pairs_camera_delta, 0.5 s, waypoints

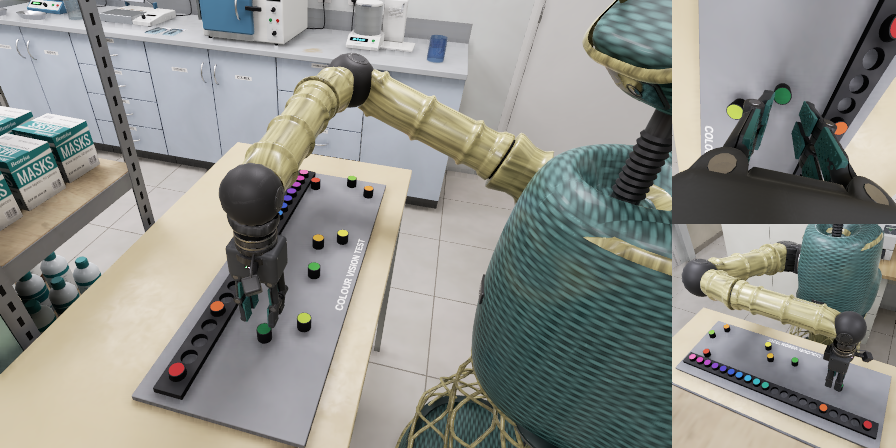R -126 142 724, -4 79 61, -97 -19 17, 36. Camera 1486, 4 -80 -60

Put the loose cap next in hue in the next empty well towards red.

position x=+2 y=+17 z=-11 rotation rx=-0.3 ry=-0.1 rz=+0.0
